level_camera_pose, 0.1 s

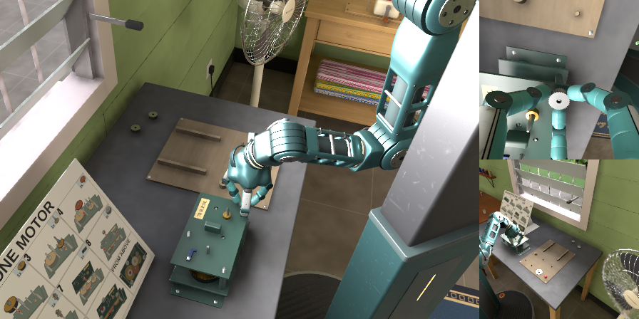R 84 797 675, 1 100 0, 83 0 -57, 26, tips 0 -22 152, 18 10 151, -19 11 152. Base. Camera 892, 6 70 71, 100 -9 0
R521699419501600500583500443026t500500500i500500500m500500500 B500500500

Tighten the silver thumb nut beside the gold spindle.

R521699419500600500599500484027t500501500m501500500
